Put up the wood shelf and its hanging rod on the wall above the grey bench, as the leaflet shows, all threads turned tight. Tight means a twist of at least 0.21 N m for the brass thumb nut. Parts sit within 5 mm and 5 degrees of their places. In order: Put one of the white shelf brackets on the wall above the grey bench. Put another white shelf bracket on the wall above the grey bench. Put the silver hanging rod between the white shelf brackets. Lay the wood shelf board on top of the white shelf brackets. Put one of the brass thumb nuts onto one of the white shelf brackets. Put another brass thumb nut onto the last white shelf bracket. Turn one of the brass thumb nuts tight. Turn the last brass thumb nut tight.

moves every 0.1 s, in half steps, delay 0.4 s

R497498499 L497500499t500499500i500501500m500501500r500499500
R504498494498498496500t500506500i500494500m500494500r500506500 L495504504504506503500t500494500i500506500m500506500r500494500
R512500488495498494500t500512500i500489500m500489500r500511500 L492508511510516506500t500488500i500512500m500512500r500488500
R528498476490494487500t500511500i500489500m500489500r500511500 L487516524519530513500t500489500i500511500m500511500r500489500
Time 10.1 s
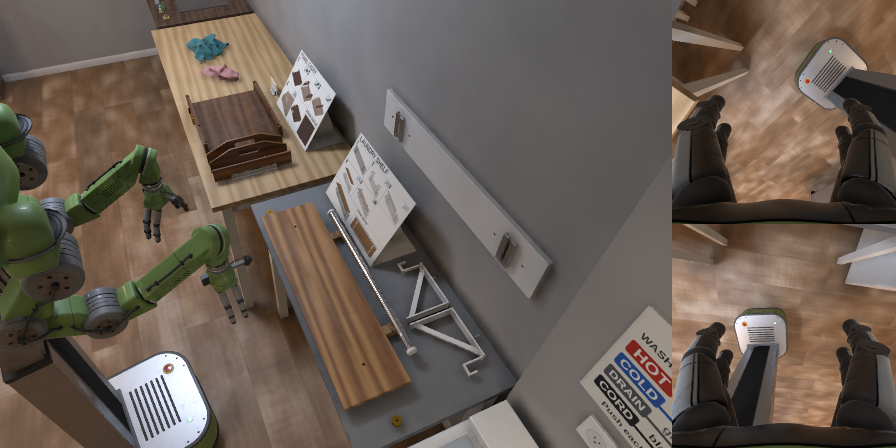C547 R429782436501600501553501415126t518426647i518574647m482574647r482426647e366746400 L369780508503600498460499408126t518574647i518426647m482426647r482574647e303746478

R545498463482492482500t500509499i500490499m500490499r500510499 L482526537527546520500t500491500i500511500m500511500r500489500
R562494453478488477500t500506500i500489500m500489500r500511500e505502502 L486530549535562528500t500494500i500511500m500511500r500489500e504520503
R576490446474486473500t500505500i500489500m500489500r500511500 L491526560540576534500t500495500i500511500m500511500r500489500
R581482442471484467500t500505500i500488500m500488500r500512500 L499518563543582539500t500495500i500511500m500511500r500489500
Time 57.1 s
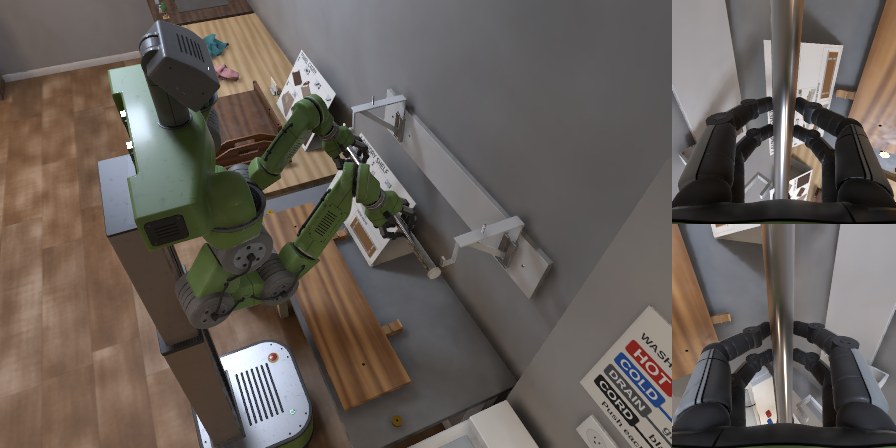C547 R550727459553581523575442531017t519482645i518515645m482515646r482482646e469729413 L522727525553582522424557468017t519516645i518483645m482483646r482516646e438733500

R525502510 L525502510
R513506505500500500500 L512506506
R500508500 L501506502
R495502498 L497502499
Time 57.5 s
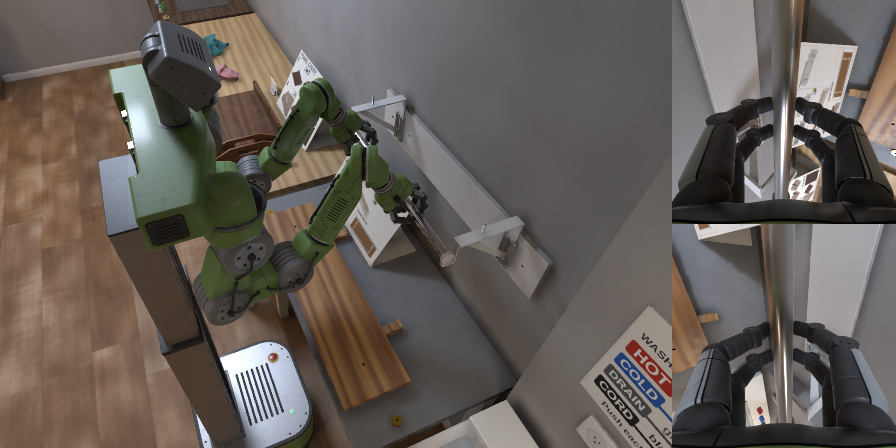C547 R557718462555581523574441531017t519482645i518515645m482515646r482482646e477724419 L529718528554581523425558469017t519516645i518483645m482483646r482516646e446727502

L497502499500498500500
hold
Lt500471484i500541474
hold
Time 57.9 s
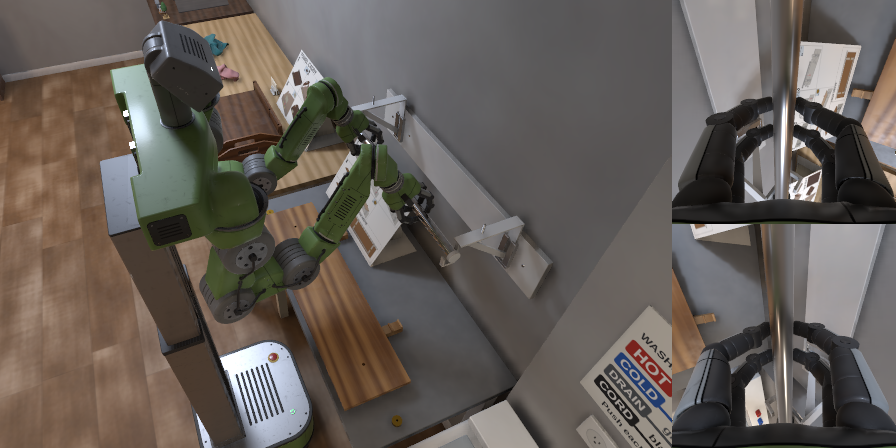C547 R560719463554581523575442531017t519481645i518515645m482514646r482482646e480723420 L532719529553582522425558469017t519516645i518483645m482483646r482516646e450726503

R497500499 L497500499
R497504499500498500500 L495504498
R497508499e505512502 L496508497500498500500e500502500
R497510499e505508502 L497510499e497508499
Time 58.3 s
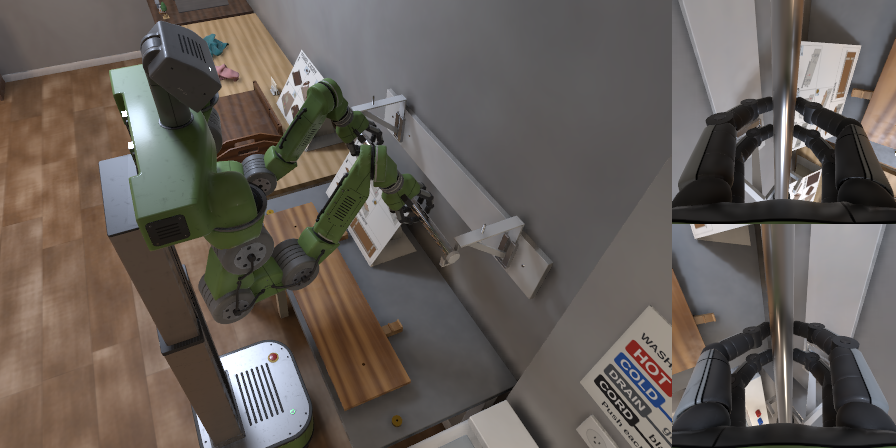C547 R560720463554581523575442531017t519481645i518515645m482515646r482482646e480724420 L532720529553582522425558468017t519516645i518483645m482483646r482516646e450727503

R497508499 L497510499
R497508499 L497508499
R496510497 L495508498
R496510497 L495508498
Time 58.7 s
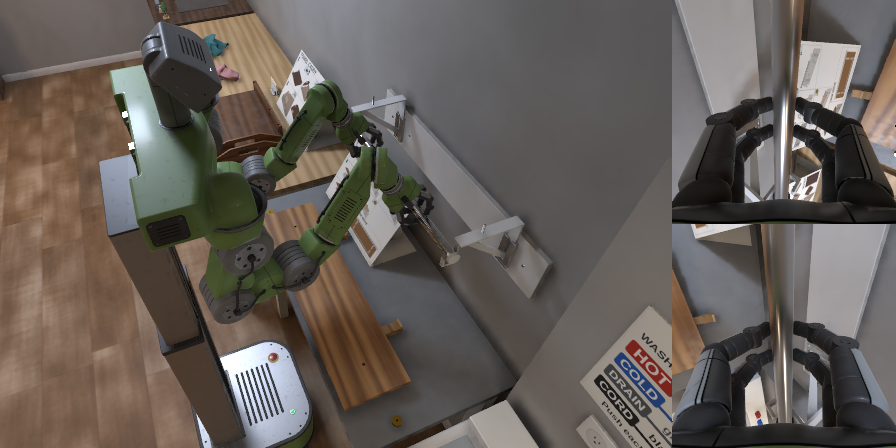C547 R560721463553581523575442532017t519482645i518515645m482514646r482482646e481725420 L532721529553582523425557468017t519516645i518483645m482483646r482516646e449727503

R497510499 L497510499
R497510499 L497510499
R497510499 L497510499
R497506499 L497506499
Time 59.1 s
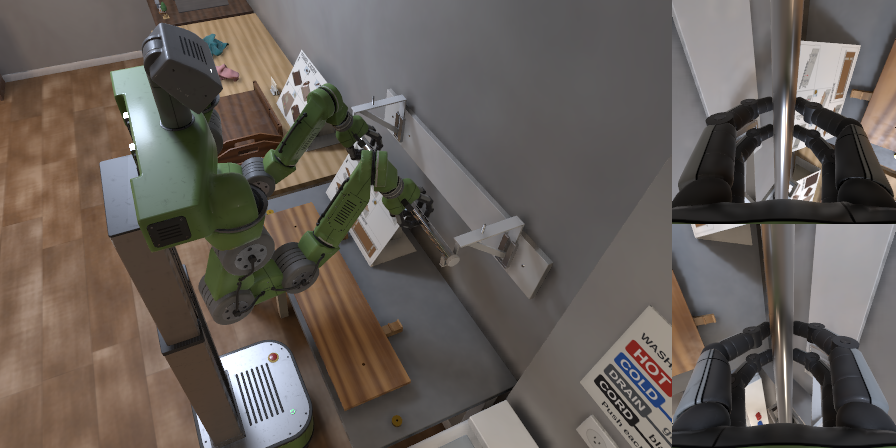C547 R561724463553581523575442532017t519481645i518515645m482514646r482482646e480727420 L532724529553582523425558468017t519516645i518483645m482483646r482516646e448729503

L497502499
Rt500527487i500459472m500458471r500542475
hold
hold
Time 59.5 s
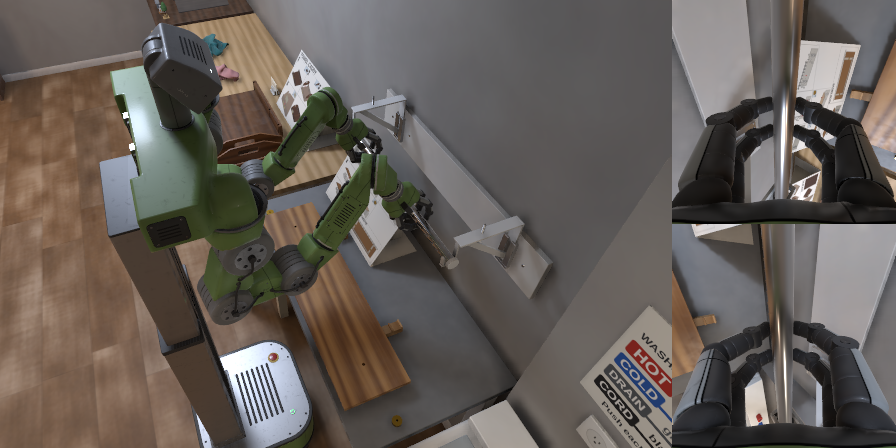C547 R561726463553581523575442532017t519481645i518515645m482514646r482482646e479728419 L532726529553582523425558468017t519516645i518483645m482483646r482516646e447731503

Rt500515494i500477489m500476488r500523490 Lt500484494i500523490m500524490r500477490
R495496498t500501500i500499500m500499500r500501500 Lt500501500i500501500m500501500r500499500
Rt500499500i500501500m500501500r500499500e504506505 L495496498i500499500m500499500r500501500
R495496498t500499500i500501500m500501500r500499500 L495496498t500501500i500499500m500499500r500501500
R495494498t500499499i500501499m500501499 L495494498t500501499i500499499m500499499r500501499
R492490497t500498499i500501499m500501499r500499499 L492490497t500502499i500499499m500499499r500502499
R486480493t500497500i500503500m500503500r500498500 L486482493t500505500i500495500m500494500r500506500
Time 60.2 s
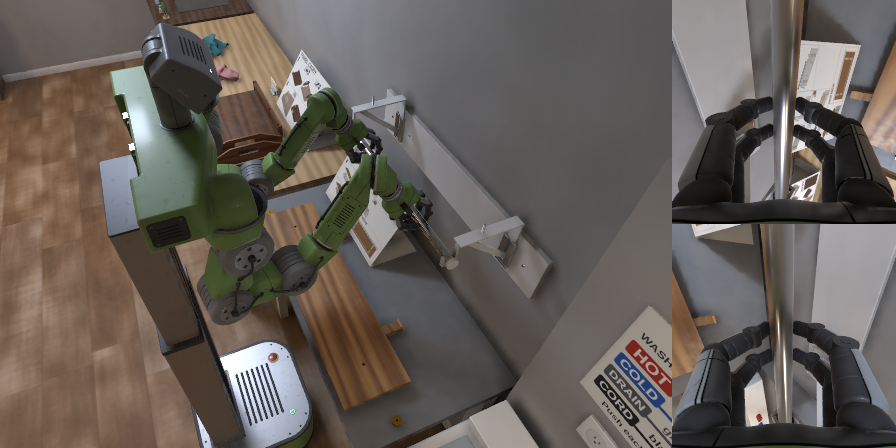C547 R560726463553581523575442532019t519480645i518515646m482515646r482481646e479728419 L532726529553582523425558468019t519518646i518482646m482482646r482517646e447731503

R479470488499498498500i500502500r500498500 L478470491502502499500t500506501i500495501
R468460471496492495500t500499500i500503500m500503500r500497500 L461460488509504500500t500504501e492488493
R461454450492482493500t500500501i500505500m500505500 L443458487519510502500e483496488
R460466421488466488500t500500501i500505501m500505500 L426474498529516506500e467512487
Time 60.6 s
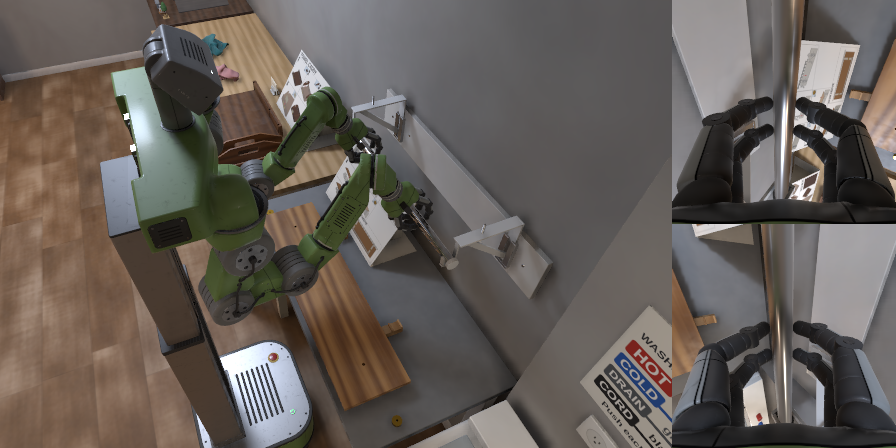C547 R560726463553581523575442532024t519478645i518518646m482518646r482478647e480729419 L531726529553582523425557468024t519520646i518480646m482480646r482520646e447731503

R466492401482454484500t500499501 L416498509533520509500
R478534402482448484500 L420534527528524511500
R488568415483448488500i500501500 L428564545519524513500
R500596436488456493500e482532480 L444588560509522514500e431550500
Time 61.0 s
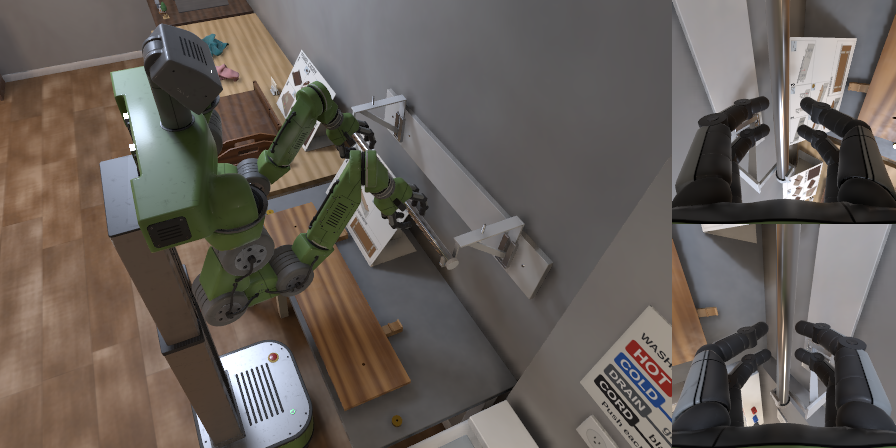C547 R555719458555580524572440536029t519476645i518520646m482521646r482476646e477726417 L525719527553581525424559472034t519525646i518475646m482475646r482525646e444729501

R510610451491462495500 L461600567500518513500
R512618459496466495500 L470606567493516512500
R511620462498470496500 L475606565489514510500
R507622459501474497500 L477606564486514509500
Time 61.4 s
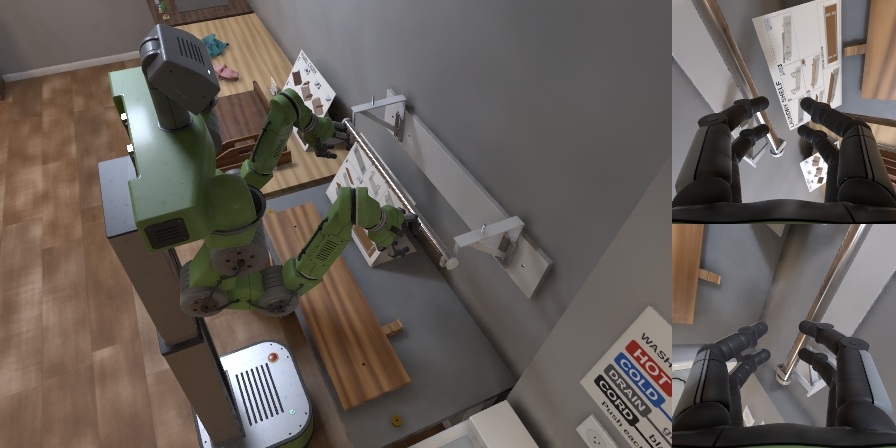C547 R549723437553577535544440567034t519475646i518525647m482525646r482475646e470735407 L507723532554577533418557500034t519525646i518475646m482475646r482525646e432739500

R501618451504476498500 L476606562485514505500
R492614442506480499500 L471606560484516503500
R486610434507484501500 L465604557485518501500
R479604428510488502500 L455604555486520498500
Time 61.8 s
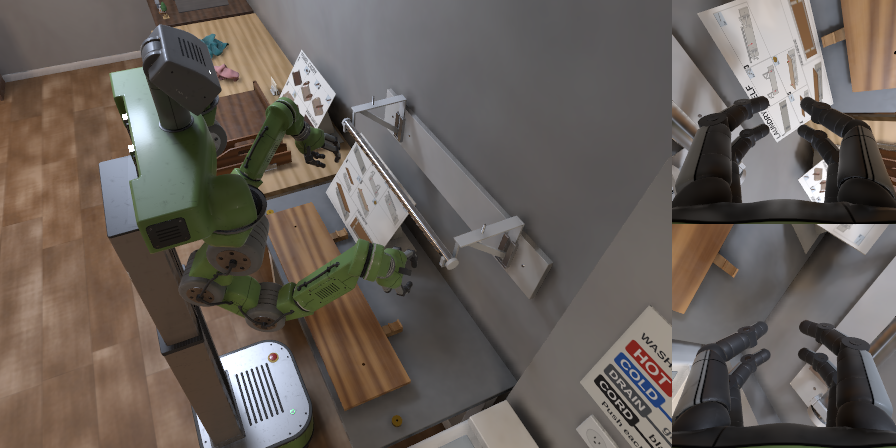C547 R551747428545577545523441578034t519475646i518525646m482525646r482475646e463747404 L500746546551583523414550509034t519525646i518475646m482474646r482525646e423748500

R473598424513492505500 L447602552484522494500
R468594418514496507500 L438600547484522490500
R463588413512498507500 L431596542484524485500
R459584409513500509500 L420594536485526483500
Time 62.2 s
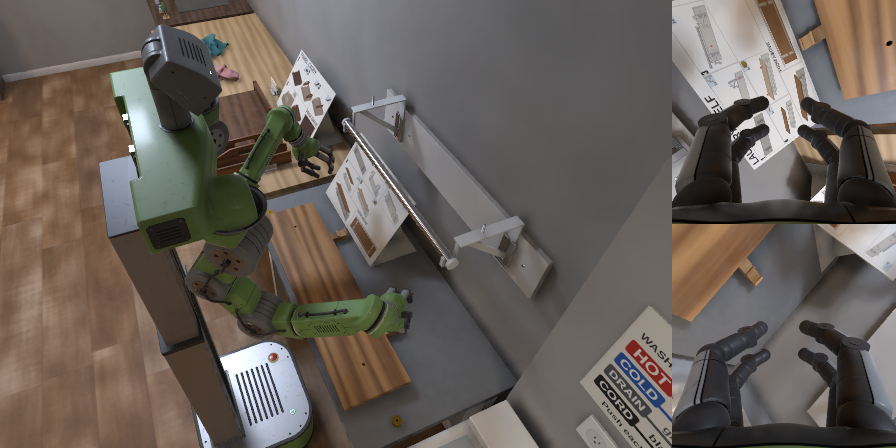C547 R550772416537574556510437577034t519475646i518525646m482525646r482475646e459755404 L495769559551586506414549514034t519525646i518475646m482474646r482525646e422753502

R456578408514500511500 L413588530487526477500
R455574404514502511500 L407582524487524473500
R454570409512504512500 L408576517489522472500
R465570435510504511500 L433572508494518478500
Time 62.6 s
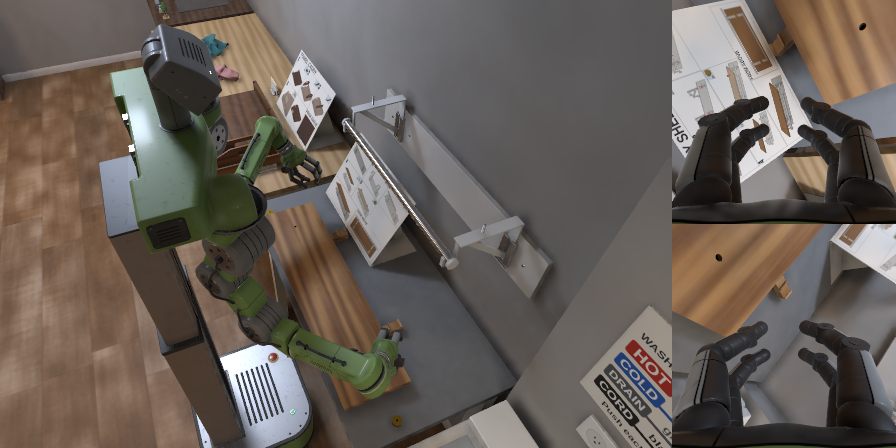C547 R544793399531569565509429570034t519475646i518525646m482525646r482475646e461758401 L482791569556581485422558521034t519525646i518475646m482474646r482525646e421757507

R479568466504502509500 L466568498498512487500
R493560490 L493558494
R502546504497502504500 L506544493501500502500
R503530507 L508530494
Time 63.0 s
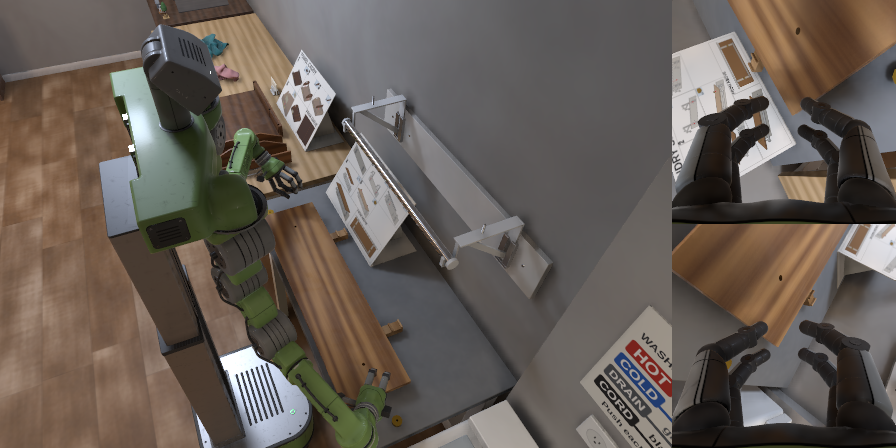C547 R534809380528562573515422560034t519475646i518525646m482525646r482475646e467758391 L463809574567566466440575527034t519525646i518475646m482474646r482525646e418758519

R500518504498500501500 L505518496
R499508503
R498502501 L499502498
hold
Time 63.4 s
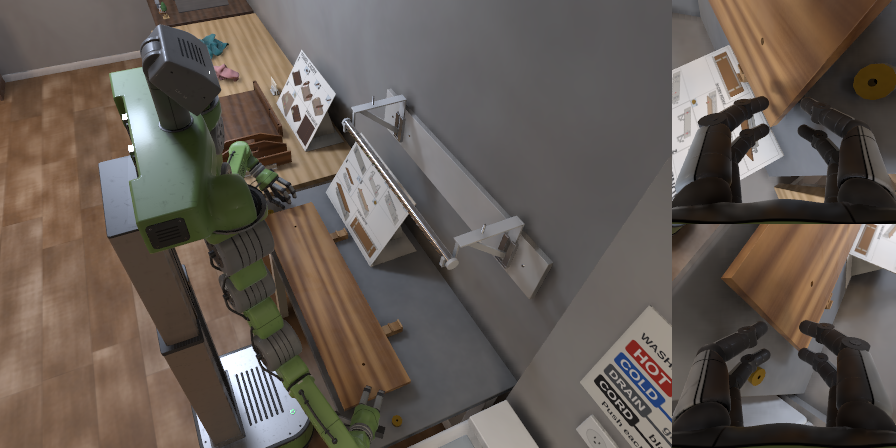C547 R532821376526560575519420557034t519475646i518525646m482525646r482475646e470760386 L460821573569561461447579529034t519525646i518475646m482474646r482525646e417759524

hold
hold
R498504501 L500502500
R498508505 L503506496
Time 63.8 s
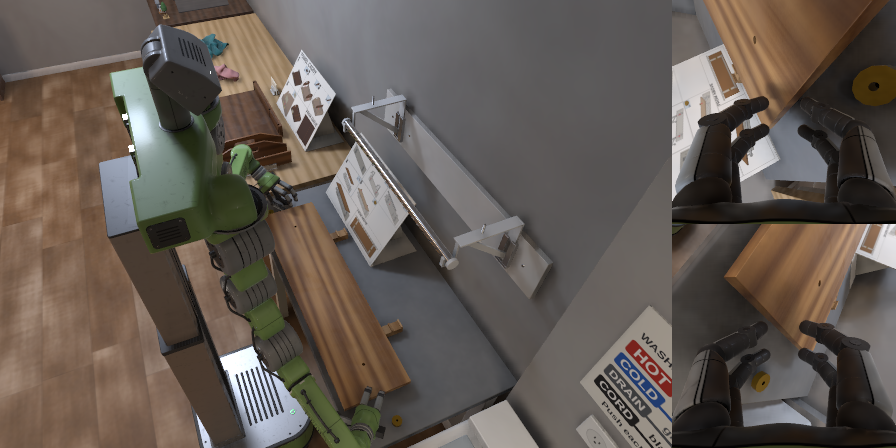C547 R532825377526561575520421558034t519475646i518525646m482525646r482475646e471761386 L461824573569562462446579529034t519525646i518475646m482474646r482525646e417760524

R499512512 L508512494
R500514518 L513516490
R503510525 L518512487
R507502530 L524504484
R511500532 L528500484
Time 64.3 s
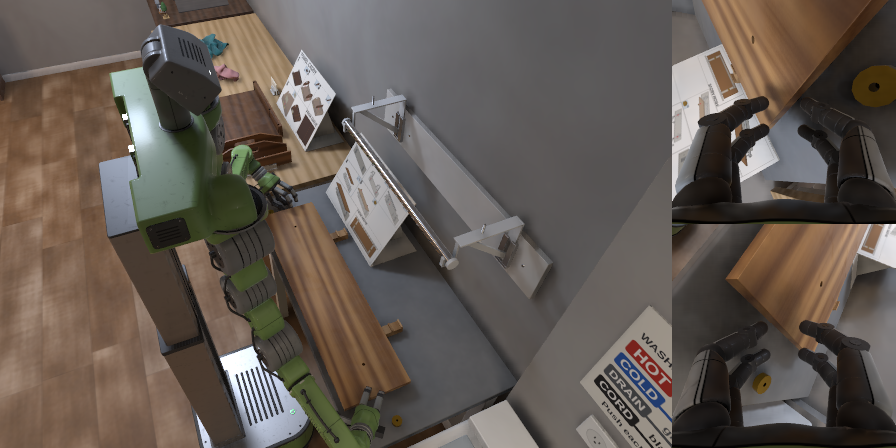C547 R532826377526561575520421558034t519475646i518525646m482525646r482475646e470761387 L461825572569562462446579530034t519525646i518475646m482474646r482525646e418760524

R510500531 L526500485
R506500522 L518500487
R502498514 L512498492
hold
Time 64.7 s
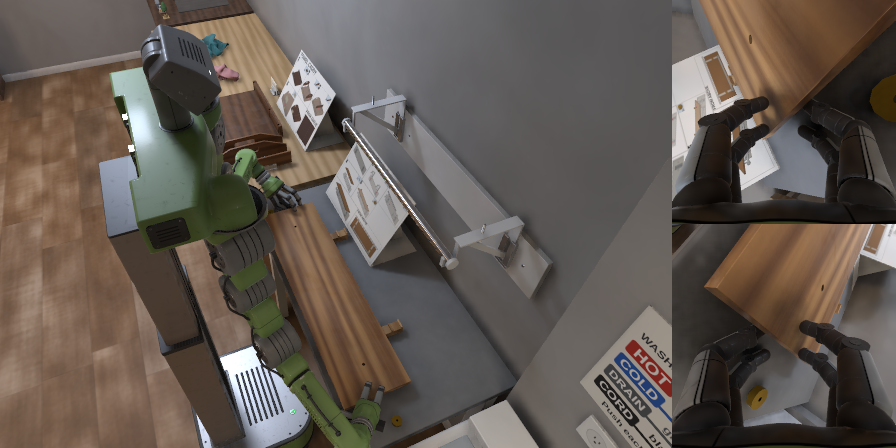C547 R533828383526561575520421558034t519475646i518525646m482525646r482475646e469762390 L465828570569562462446579529034t519525646i518475646m482474646r482525646e419761522

L501498497t499497500
hold
Rt500503500 Lt500496500
R500498500t500501500i500497500m500498500r500502500 Lt500498499i500502500m500502500r500498500
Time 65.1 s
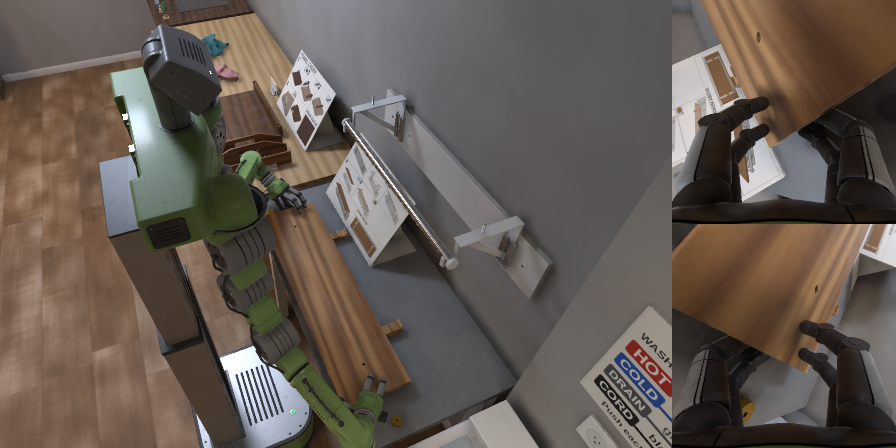C547 R535828388526561575520421558036t519473647i518525646m482525646r482475646e468762392 L470828567569562462446579530036t519527647i518475646m482474646r482525646e420762520

Rt499500500i500495500m500496500r500504500 L499498498500500500500t500499499i500505500m500505500r500495500
R501498502t500500499 L502496499
Rt500501500i500495500m500496500r500504500 Lt500499500i500505500m500505500r500495500
Rt500501500i500495500m500496500r500504500 L499498498t501500500i500505500m500505500r500495500
Rt500500501i500495500m500496500r500504500 Li500505500m500505500r500495500
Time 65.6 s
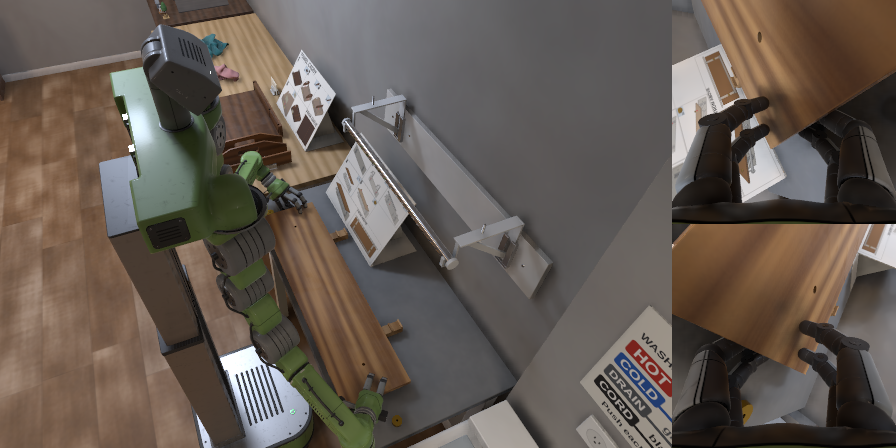C547 R535828388526561575519421558036t519473647i518525646m482525646r482475646e468762392 L470828567569562462446579530036t518527647i518475646m482475646r482525646e420762520

R497498499t500501500i500501500m500496501r500504501 L499498498t500499500i500500501m500505500r500501500
R497494499i500498499m500499500r500501500 L499492498t500492498i500509497m500509497r500491497
R497486499t500515495i500481492m500484493r500517493 L499486498t500479493i500526487m500525488r500473487
R499474498t500528490i500465482m500468483r500533482 L498474501t500467486i500538476m500537477r500458475
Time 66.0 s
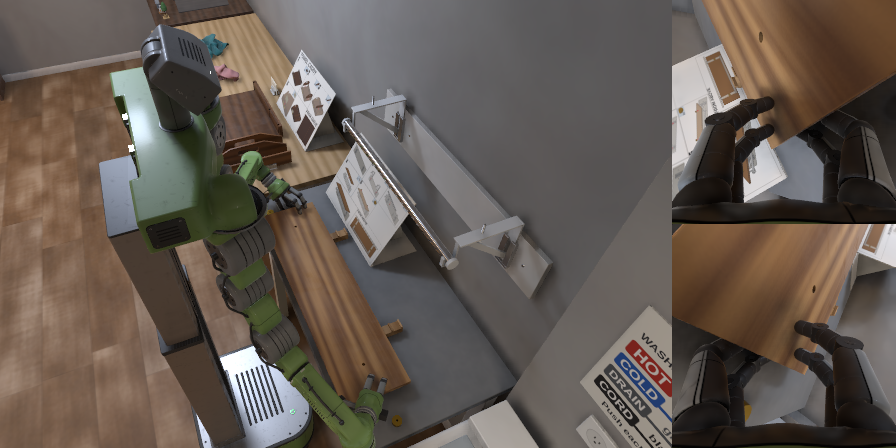C547 R535828389526561575519421558032t518471647i518519647m482520646r482480646e468762393 L471828567569561462446579530032t519530647i518482647m482481647r482519647e420762520

R497464499t500533485i500458473m500462475r500544471 L497464499t500468486i500540473m500538475r500455470
R496462497t500524490i500457472m500465478r500546469 L497460499t500477490i500542472m500535477r500454469
R498460496t500520491i500457471m500468480r500546469 L497460499t500480492m500533479r500455471
R499468498r500544472 L496466502
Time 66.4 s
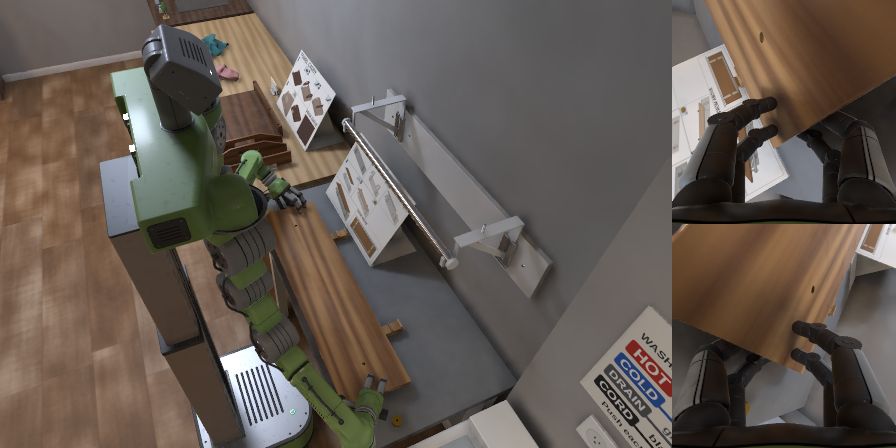C547 R535827389526561575520421558028t518472646i518517646m482516646r482481647e468762393 L471827567569561461446579529027t519527646i518484646m482485646r482519647e420762519

R499476498r500544471 L496476502
R498486496 L496486502
R498490496
R498494496
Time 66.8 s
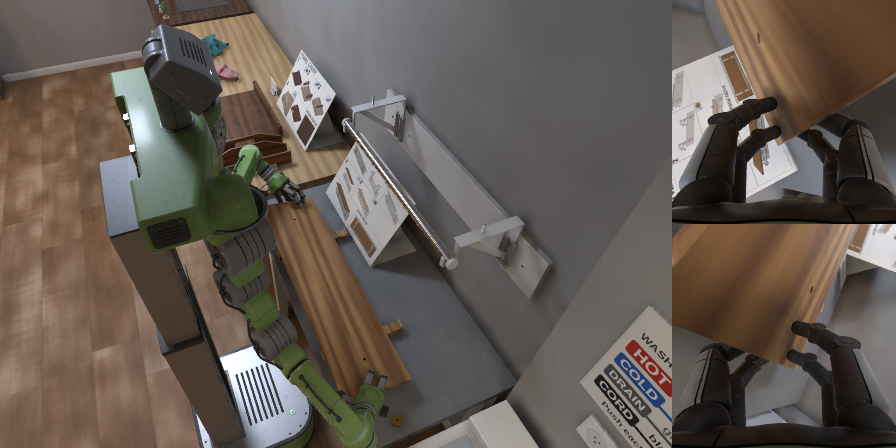C547 R535819389526560576521420556017t518482643i518516646m482510643r482480647e467761394 L471818567570560461447580527018t519518643i518485646m482490644r482520647e419761518

R498496496
hold
Li500542471m500531480r500455470
hold
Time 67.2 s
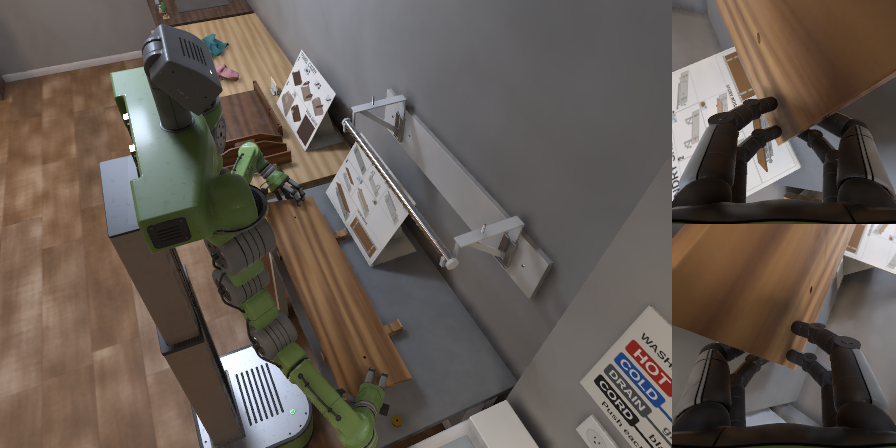C547 R535817389526559576521419555017t518482643i518516646m482510643r482480647e466761394 L471816567570560461447580527017t519518643i518485646m482490644r482520647e419760517

Rt500519492m500469481r500545470
hold
R497496495
hold
Lt499481493m500531481
hold
Ri500457470m500470481r500545468
R500490496 L498490501508504503500t500481492r500454469
R503480496493498494500 L501478502509504500500
R507462497495498489500 L505460502511502495500
R512444497498498486500 L510442502511502490500
R517424499500498480500t500518493m500470482 L514420502514502487500
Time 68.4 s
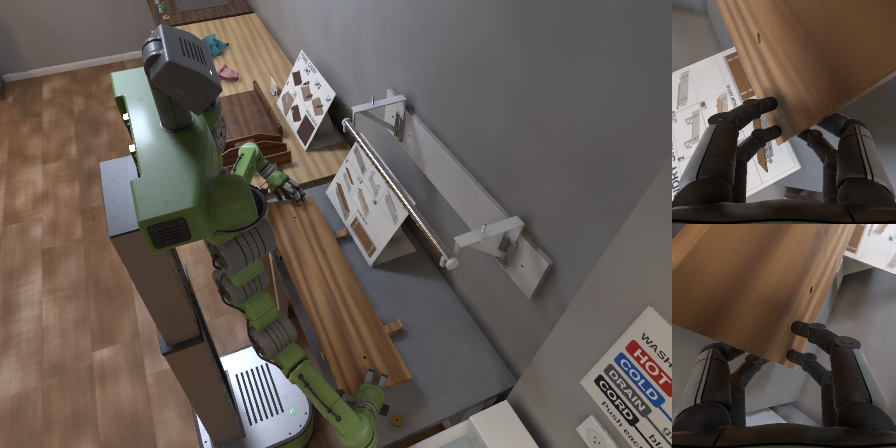C547 R535817389526559576521419555017t518482643i518516646m482510643r482480647e466761394 L471816567570559461447580527017t518518644i518485646m482490644r482520647e419760517

R521406499500498478500 L519402502516502483500
R525392497501498475500 L521388503517502479500
R525384497501500475500 L521380503515502480500t500482492i500540472m500530482r500454468
R523380498501500475500 L520376504516500482500i500542470
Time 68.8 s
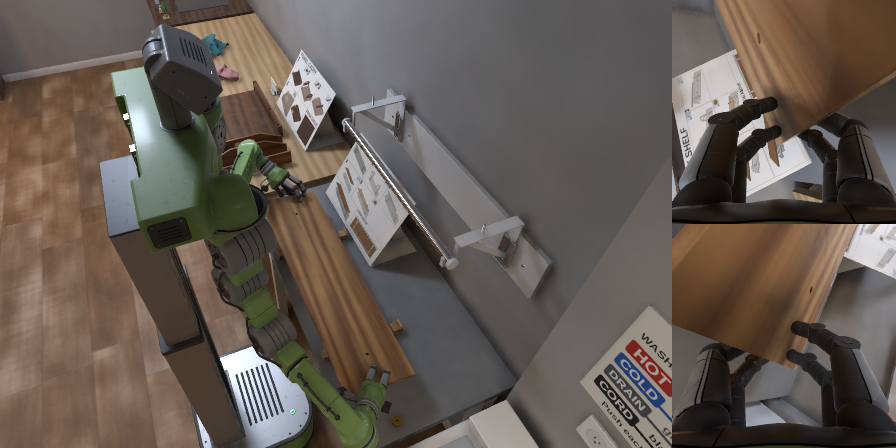C547 R537810389529556577517417554017t518482644i518516645m482510643r482480647e466760394 L473809567573556462451583528017t518518644i518485646m482490644r482520647e419760516

R521378497500498478500i500458471m500471483r500546467 L517374503516500483500
R517378499500500480500 L514374502515502486500
R514378498500500482500i500457470 L512374503514500487500i500541472r500453467
R513378498500500482500 L512372503512500488500
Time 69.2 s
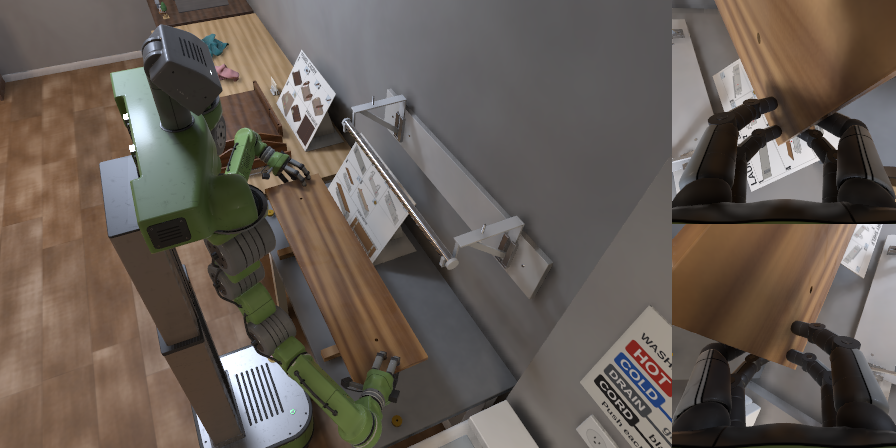C547 R543788389538546580504413549017t518482644i518515645m482510644r482480647e466756394 L478787567581547465464587533017t518518644i518485645m482490644r482520647e419757513

R514378498499500483500e514482487 L512374503513500490500
R515378499498500486500 L513374505514500491500i500542471
R516380501498502486500t500517493r500546466 L514376507512500492500
R520382506497502488500 L519380511511498495500
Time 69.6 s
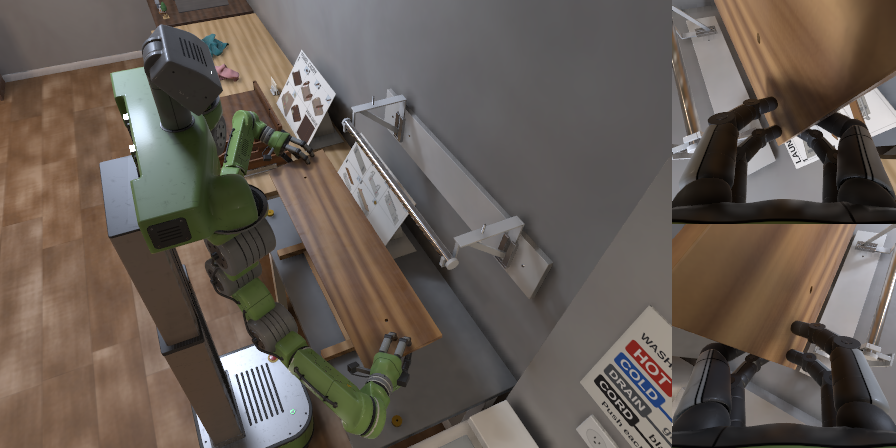C547 R547763390543537583492411544017t518482644i518515645m482510644r482480647e468750393 L483761568587538468476589538017t519518644i518485645m482490644r482520647e419753513

R525384510 L523382516
R532390516492502497500 L530390521508498503500
R539398521490502502500 L540398528506498508500
R549406528488502508500 L549410534504498514500t500483493i500542470m500529483r500453466
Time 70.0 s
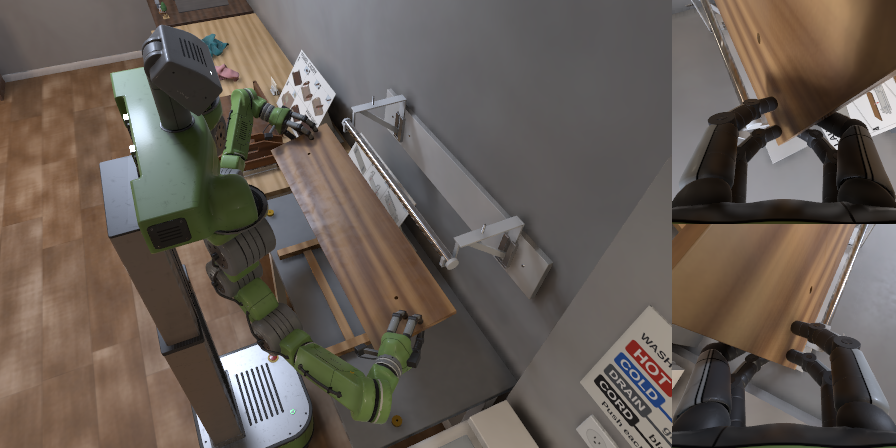C547 R552738390546530584484410540017t519482644i518515645m482510644r482480647e471746389 L487736568590531468484590541017t519518644i518485645m482490644r482520647e420747519

R560418533486502513500m500472484r500547465 L558422539502498519500
R566430537484502517500 L566436542500498522500
R569434538482502518500 L570444544499498525500
R572444539484502517500 L572452543500498524500
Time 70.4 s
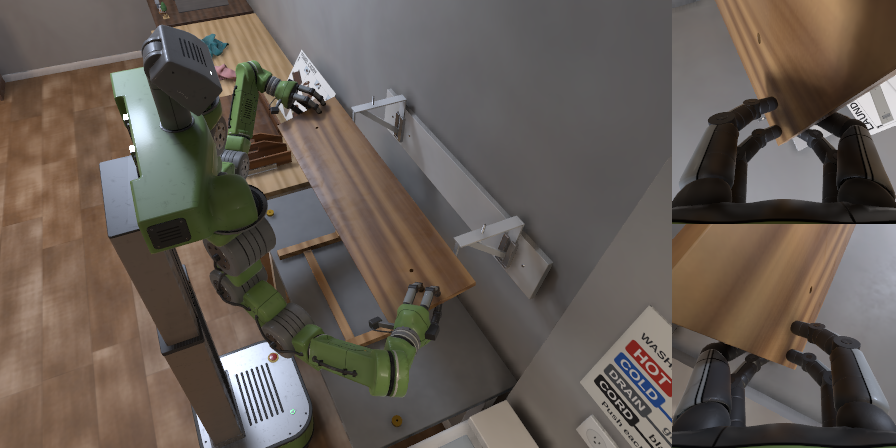C547 R559716394545530584484410540017t519482644i518515645m482510644r482480647e480738384 L494713573590531468484590541017t519518644i518485645m482490644r482520647e425737531

R573460538485502514500 L572466543501498521500
R572474535484502512500 L570478540502498519500
R568482532485502510500 L565488535503498516500
R559490527487500506500t500517494m500473485r500547464 L557494531506498513500
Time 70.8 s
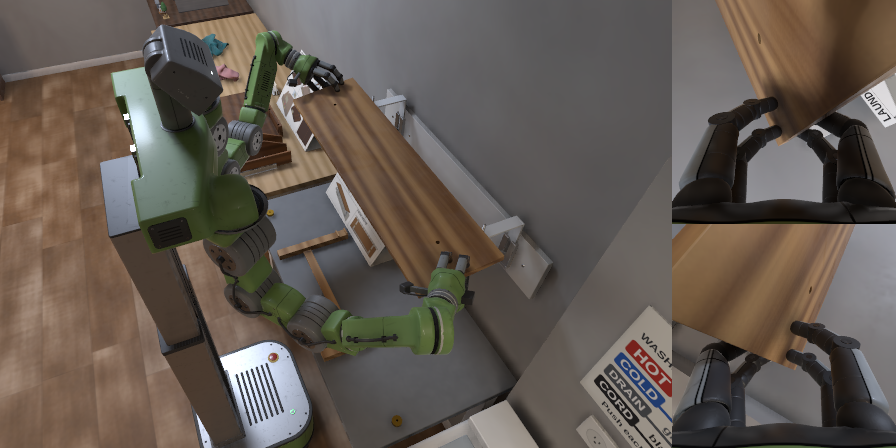C547 R574701403540540582496411545017t519482644i518515645m482510644r482480647e496724381 L509700581584541465472589536017t519518644i518486645m482490644r482520647e435721546

R547498520 L545498525m501528484r500453465
R535500512 L535500517509500505500
R526500508492502497500 L524500513
R518500505 L515498508
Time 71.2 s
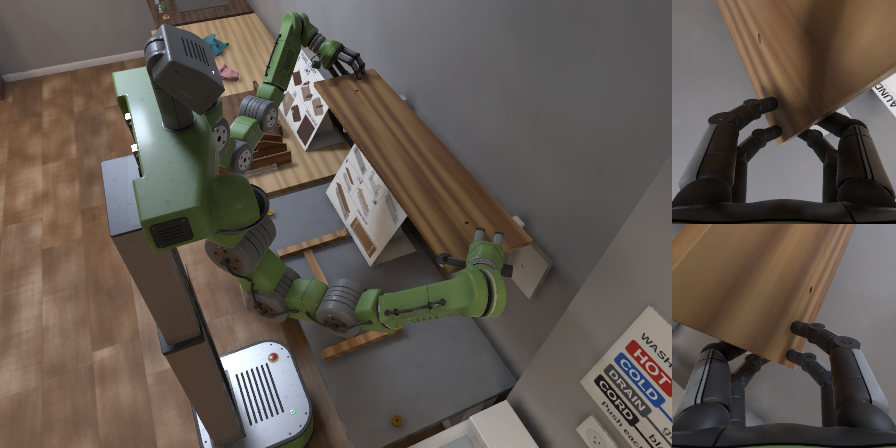C547 R590696412535549580507414550017t519482644i518515645m482510644r482480647e511712383 L526696590579549463461587531017t519518644i518486645m482490644r482520647e447707555

R510500502 L507498506
R504498498 L502496504
L496496502509500505500m501528485r501453464
R496496495
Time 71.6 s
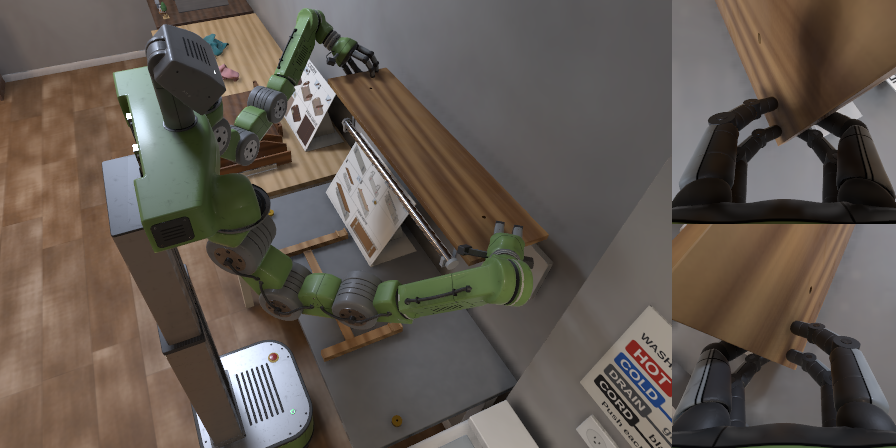C547 R600697416534551580509414551017t519482645i518515645m482510644r482480647e517708385 L536697594578550462460586531017t519518644i518486645m482490644r482520647e452702558

hold
hold
R493498494491500495500 L488496499510500502500
R491504495493498494500 L486498498512500501500
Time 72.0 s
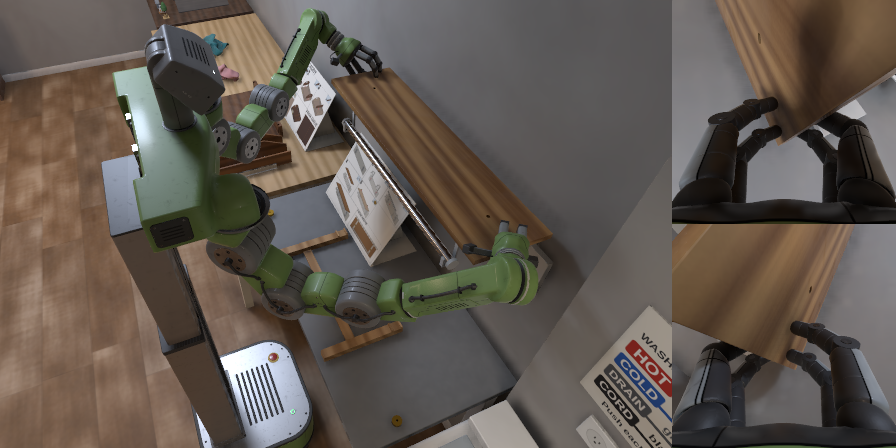C547 R602697417534550579509414551017t519482645i518515645m482510644r482480647e518708385 L538698595578550463459586531017t519518644i518486645m482490644r482520647e454702559

R491508495 L486502498512500501500
R491510495493500494500 L488502499
R493508494493500494500 L491502500
R496504495t499516494m501473486 L494502501t499483494i501541470m501527485r501452463
